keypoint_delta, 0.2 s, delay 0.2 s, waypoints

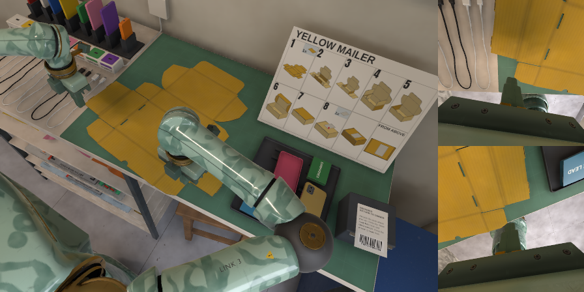R -41 653 316, 1 100 0, 80 -1 -60, 0. L -359 657 551, -1 100 0, 80 1 -60, 0. Base. Camera 747, 6 84 54, 100 -7 0

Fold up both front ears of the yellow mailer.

R500514501499499499499499499 L500514498501501500501501500 B500501500
